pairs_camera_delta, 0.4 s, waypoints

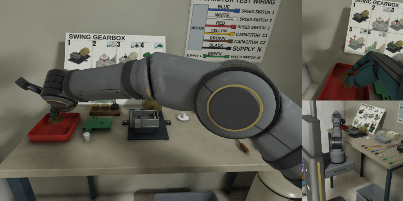R -289 40 524, -63 64 44, 18 -44 88, 2, tips 12 28 104, 13 48 105, 6 38 53. Base. Camera 1179, 4 -90 -42

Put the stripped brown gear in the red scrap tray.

position x=-1 y=+11 z=+5 rotation rx=-0.8 ry=-0.4 rz=+0.6 grip=-2 thumb thumb_x=+1 thumb_y=+12 thumb_z=-4 index index_x=+2 index_y=-10 index_z=-4 middle middle_x=+0 middle_y=+0 middle_z=+0 | base forward=+0 left=+0 turn_left=+0.0
